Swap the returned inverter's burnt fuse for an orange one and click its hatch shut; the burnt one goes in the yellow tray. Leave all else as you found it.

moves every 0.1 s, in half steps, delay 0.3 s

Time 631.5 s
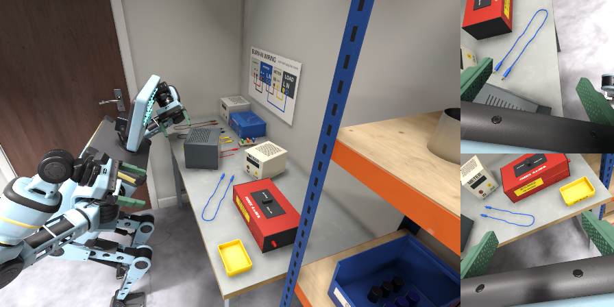C531 R439617383578555530524518405110e353644338 L441627499542565437411543486110e419644590

hold
R500496500 L500496500
R498488500e498490500 L498488500e500492498
R496480500e496478498 L496478500e498482496
R496470500e494468495 L498468500e494472495
R498462500e494458495 L498460500e494466495
R500454500500500498500e496452496 L500456500500500500500e495460493
R500446500e496446498 L500446500e493454493
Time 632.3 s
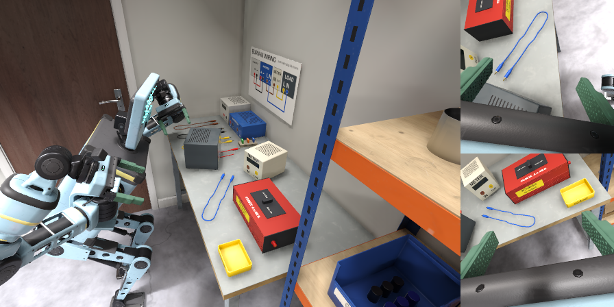C531 R438612383578555530524518405110e353639338 L441622498542565437411544486110e419640589

R500450500e496448498 L500452500e492456495
R500460500e496454496 L500460500e492462497
R500458500e498454496 L500458500e492460497
R500458500e498454498 L500458500e492460497
R500460500e498458498 L500460500500500498500e494462497
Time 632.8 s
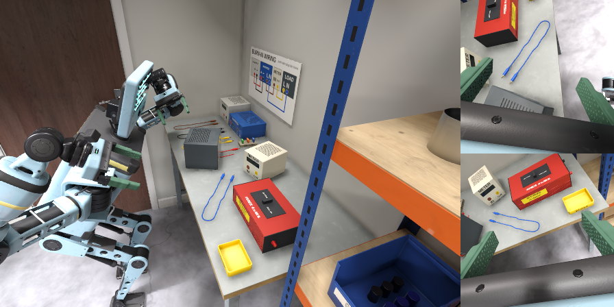C531 R438599383579554530524518405110e351626337 L441609498542565437411544486110e417628588

R502460500e498458498 L502460500e494464497
R502460500e498458498 L502460500e494462497
R500460500e498458498 L500462500e494462497
R500460500e498458498 L500462500e494462497
R500460500e500458498 L500460500e494462497
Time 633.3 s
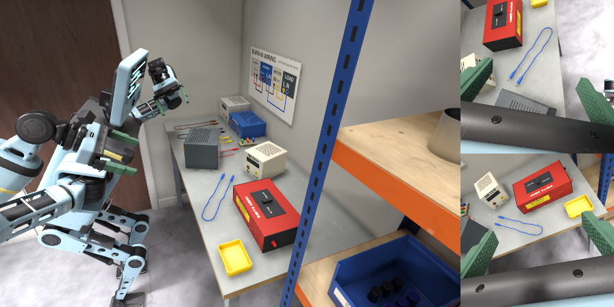C531 R438588383579554530524518405110e351613336 L441597498542565437411544486110e415617587

R500460500e500458498 L500458500e494460497
R500460500e498458498 L500458500e494460497
R500460500e498458498 L500460500e494460497
R500458500e500458498 L500460500e494462497
R500460500e500460498 L500462500e496462498
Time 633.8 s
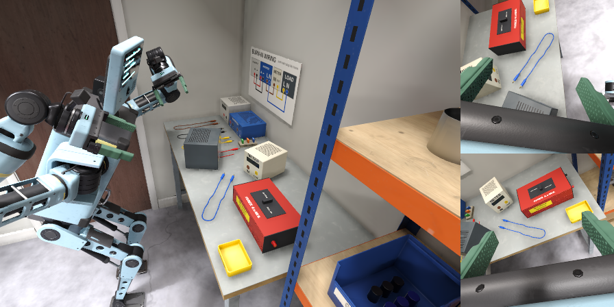C531 R438576383579554530524518405110e351602336 L441586498543565437411544486110e413607586

R500462500e498458498 L500460500e494462497
R500460500e498456498 L500458500e494460497
R502460500e498456498 L500460500e494460497
R502464500e498460496 L502468500e492466499
R502474500e499466494 L502476500500500502500e492472503
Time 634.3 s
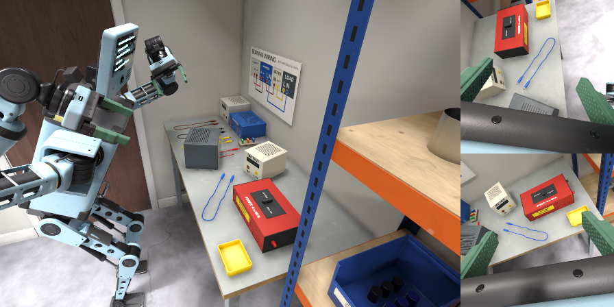C531 R438565383579554530524518405110e350590335 L441575498543565437411544486110e412596585

R502486502500500502500e500476496 L502486500
R504498502e502490498 L504498500
hold
hold
hold
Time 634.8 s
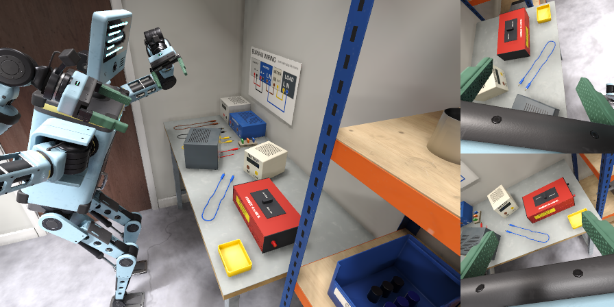C531 R439560384578555530524518405110e350582334 L441570498542565437411543486110e410590586

hold
hold
B502497499
B505492496
B508486494
B511481492
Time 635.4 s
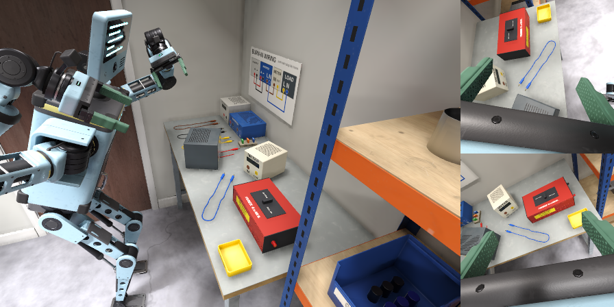C531 R439560384578555530524518405110e350582334 L442570498542565437411543486110e410590586

B514477490
B517473488
B519470487
B520467485
B521465485
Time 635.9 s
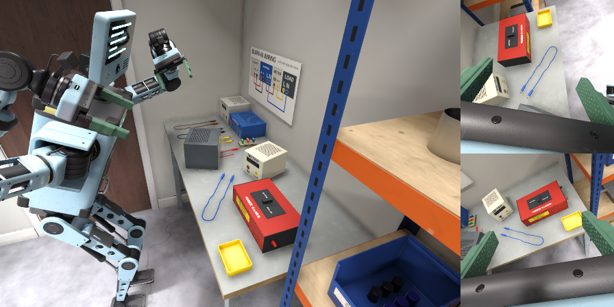C531 R443559374579555528521518404110e353582327 L448570489540565436411544488110e420590577

B522463484
B522464484
B521464484
B520466485
B519468486
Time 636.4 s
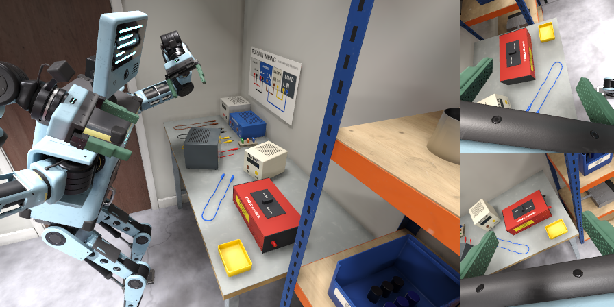C531 R453560350580555523515518403110e361582308 L466570465536565433410543494110e445590552

B518471487
B516474489
B513479491
B510483493
B507488495
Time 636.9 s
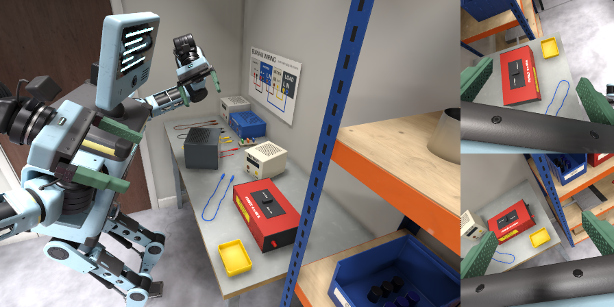C531 R461560329582555519510518402110e366582292 L479570443533565431410543499110e462590532

B504494497
L498500504
hold
hold
hold
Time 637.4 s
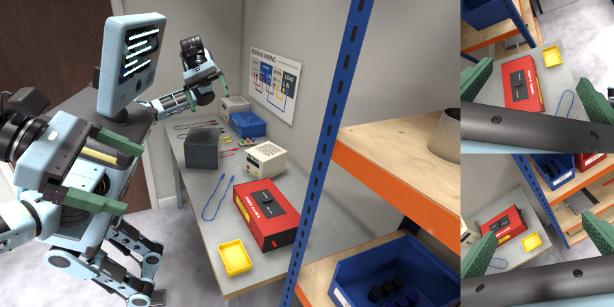C531 R463560321582555517508519402110e368582287 L484570434531565431410543500110e468590525

hold
hold
hold
E501501
E510517
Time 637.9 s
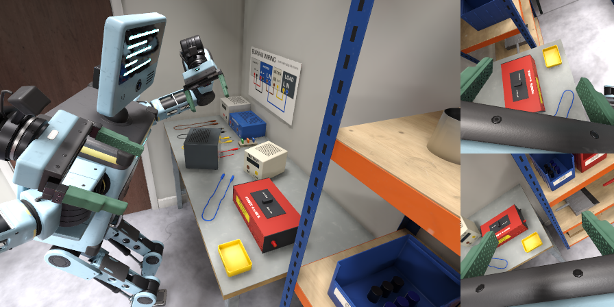C531 R463560321582555517508518402110e368582287 L484570434531565431410543500110e468590526

E526545
E544575
E554593
E552590
E538566
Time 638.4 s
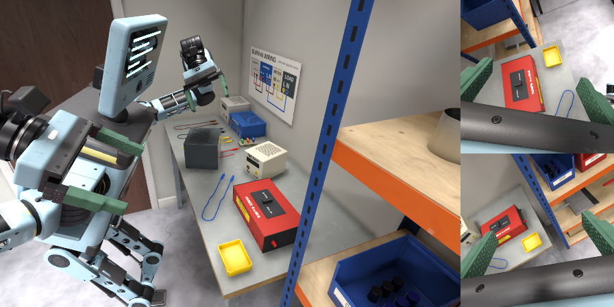C531 R463560321582555517508518402110e368582287 L484570434531565431410543500110e468590526

hold
hold
hold
hold
hold
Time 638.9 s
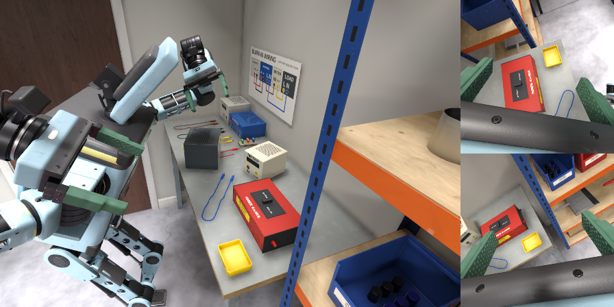C531 R463559321582555517508518402110e368582287 L484570434531565431410543500110e468590526

hold
R502502502500500500460 L504500501500500500460
R508518510500494500460 L520504502500494502460
R516538520502488500460 L540510503497488503460
R525558532504480501460 L565518502495480505460
R533574542504474501460 L585524505494472507460
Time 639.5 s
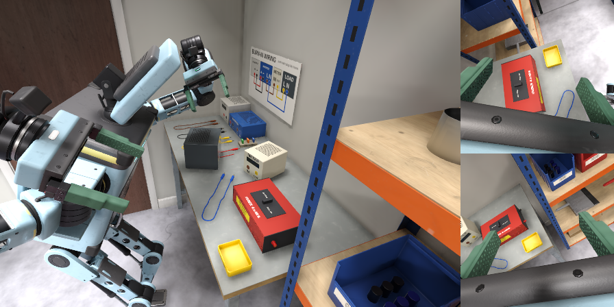C531 R464561322582555518510518402089e368583287 L486570435532565431410543499096e468590526

R538582550502470500470 L588528508494468509460
R541582556502466502500 L586530509494468509466
R544576561499470504500 L577530511494466509500
R549572562497478505500 L569530512494466509500
R553568565493482505500 L559530511494466507500
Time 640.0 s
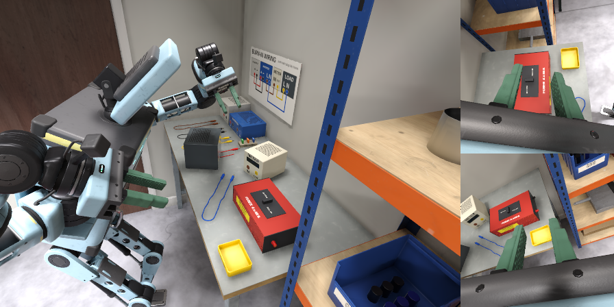C531 R473581334574555540533521408030e377593281 L507576436544564437410536474024e469594525

R554562568490486506500 L551532511494466507500
R551552563490492506500 L546534514494470507500
R547544556491498504500 L544538516494472507500
R549540556491500504500e660576520 L541544517494472507500
R553542565490502506500e662562545 L541550519494470509500
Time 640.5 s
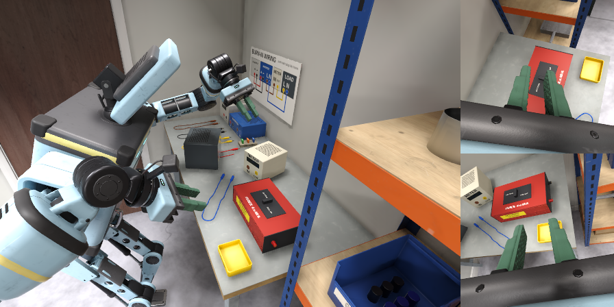C531 R487599352563562546547517413030e405598276 L523585440556565449420527446019e470597524

R557542574487504505500e656546562 L539556525494468509500
R558544579487504505500e636530572 L533560528494466507500
R554546580488506506500e616524577 L524564528494466509500
R552546579488506506500 L518562529492466508500
R552548579488506506500 L511566531494466509500
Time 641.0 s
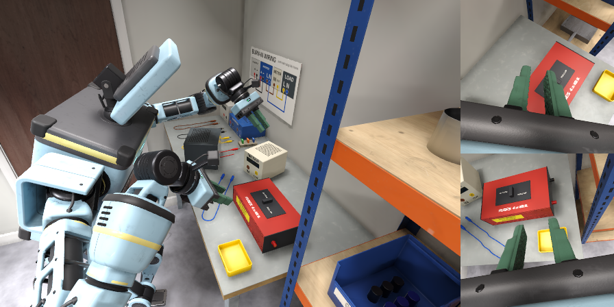C531 R502611371560570538544510411030e447614289 L534600446564568464438517423019e470604525

R550550579491506504500 L505574534494468509500
R547552580493506503500 L496582538494468509500
R544554580493506503500 L486586542494468509500
R542558579496506501500 L485586540494468509500
R540560579498504500500 L493584533494470507500
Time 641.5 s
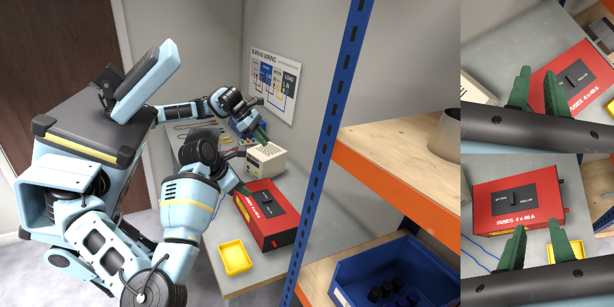C531 R516624393559576527539503408030e470619312 L537620455567572480464507407019e468613528

R538562576 L501570521496474507500
R535562573 L506548510497480505500
R529554564 L505526503497488503500
R520542548500500498500 L504512501500494502500
R512526529 L500502500
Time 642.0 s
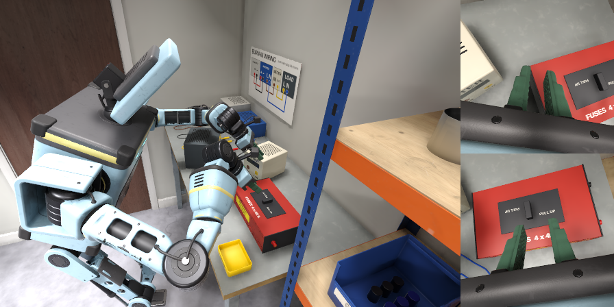C531 R527641415560577523536500407030e479626332 L535639462565575493489500401019e465623530

R506512512
R502504500502500500500
hold
hold
R509516496
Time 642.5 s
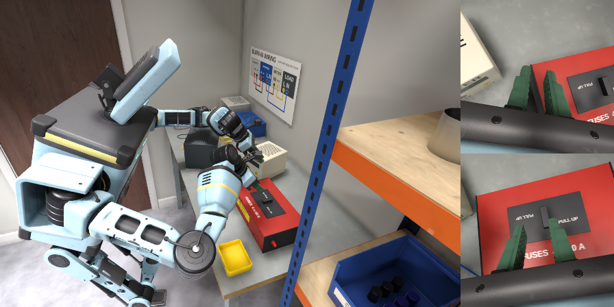C531 R530647422560576523536500407030e480629338 L536641462565576495492500400019e465624530

R520534494e495508493
R530548496
R533550499
R526544504
R519532506
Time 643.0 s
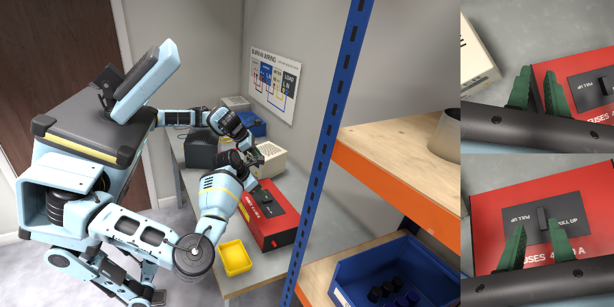C531 R534653421560576523536500407030e479631337 L536641462565576495492500400019e465624530

R515524505
R511520505
R505512503
hold
hold
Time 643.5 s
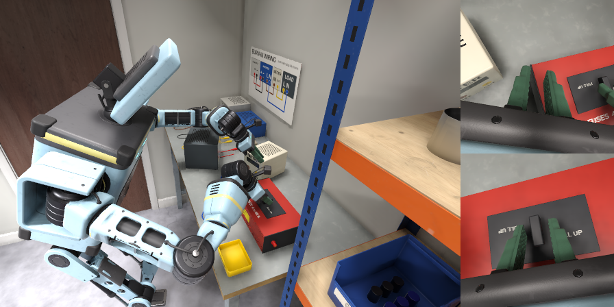C531 R539662422560576523536500407030e478635339 L536641462565576495492500400019e465624530

R500500498500500500470
hold
R500500500
hold
hold
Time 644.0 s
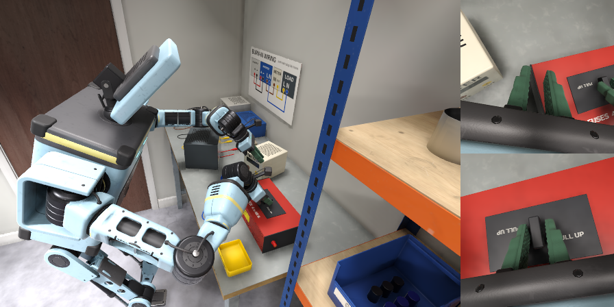C531 R539663423560576524536500407013e478635339 L536641462565576495492500400019e465624530

hold
R501490496
R501478496
R501458496
R500452498
R500454502
R500460502
R500476500
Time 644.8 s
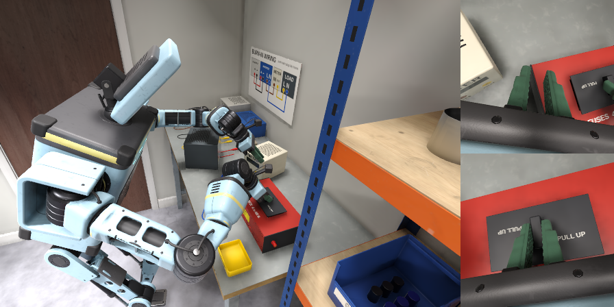C531 R539657422560576523536500407013e480632339 L536641462565576495492500400019e465624530

R500492500
hold
hold
R511480486 L496504481500498500500
R525456469 L493508457500494500500
R537438453 L489512432500490500500
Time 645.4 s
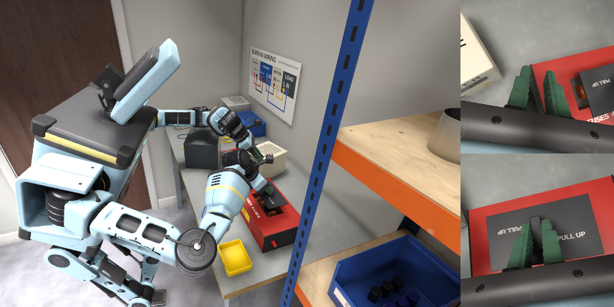C531 R539650422560576523536500407013e481629340 L536641462565576495492500400019e465624530

R543428446 L485516413500486500500e538500422
R546422443 L485518404502482500500e541496409
R546420443 L484520400500480500500e540478403
R546422443 L484526400500476500500e535460401
R547420445 L485524404500472498500e528448396
